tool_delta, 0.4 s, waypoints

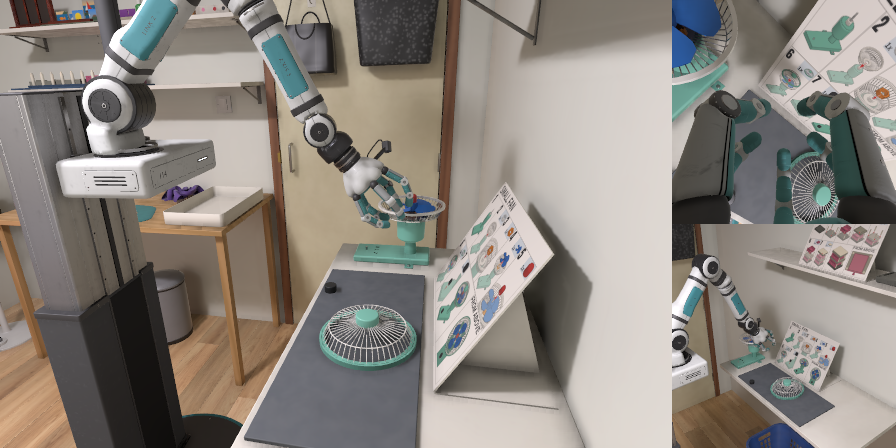R 126 297 922, 65 76 -2, -30 24 -92, 56, tips 0 -36 146, 35 -11 147, 21 29 147, -21 29 146, -34 -11 146. Base. Camera 1405, -1 33 94, 100 3 0

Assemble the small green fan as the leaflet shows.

R487651508476481523499t500500500i500500500m499500500r500500500l500500500 B500500500
